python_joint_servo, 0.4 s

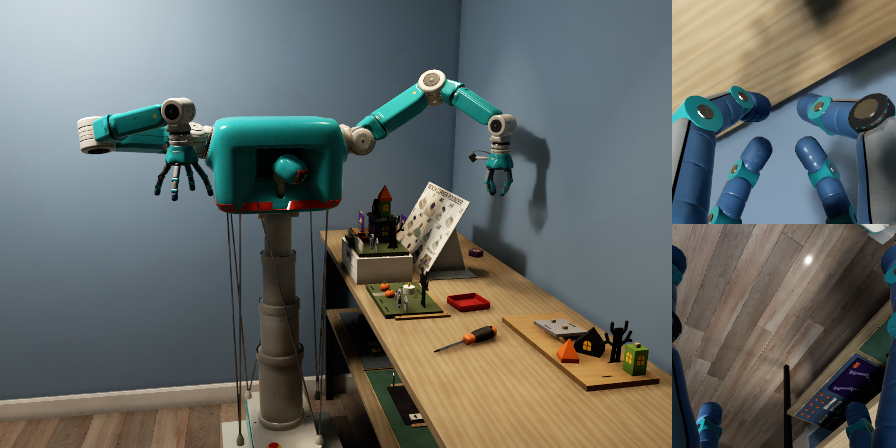R joints 72 75 -47 118 104 -103 -11, 381 -298 364, 0 1 -100, 30 96 1, 126, tips 0 -73 123, 72 0 123, 0 72 123, -72 0 123. L joints 6 128 -44 88 135 -63 -19, 257 690 306, -1 1 -100, -99 -16 1, 26, tips 0 20 123, 20 0 123, 0 -20 123, -19 0 123. Torso joints 556. Base. Camera 2032 -249 658, -95 21 -23, 22 98 0
right.servo_j([1.251, 1.305, -0.821, 2.066, 1.807, -1.801, -0.196])
right.gripper.move(0.126)
right.move_thumb(0.000, -0.073, 0.123)
right.move_index(0.072, 0.000, 0.123)
right.move_middle(0.000, 0.072, 0.123)
right.move_ring(-0.072, 0.000, 0.123)
left.servo_j([0.096, 2.232, -0.762, 1.530, 2.348, -1.106, -0.339])
left.gripper.move(0.026)
left.move_thumb(0.000, 0.020, 0.123)
left.move_index(0.020, 0.000, 0.123)
left.move_middle(0.000, -0.020, 0.123)
left.move_ring(-0.019, 0.000, 0.123)
torso.move(0.556)
base.move(0.000, 0.000, 0.000)

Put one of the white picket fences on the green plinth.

right.servo_j([1.250, 1.317, -0.814, 2.087, 1.816, -1.798, -0.184])
left.servo_j([0.111, 2.251, -0.796, 1.545, 2.369, -1.089, -0.358])
left.gripper.move(0.027)
left.move_index(0.019, 0.000, 0.123)
left.move_middle(0.000, -0.021, 0.123)
left.move_ring(-0.020, 0.000, 0.122)
base.move(-0.015, 0.000, -0.001)
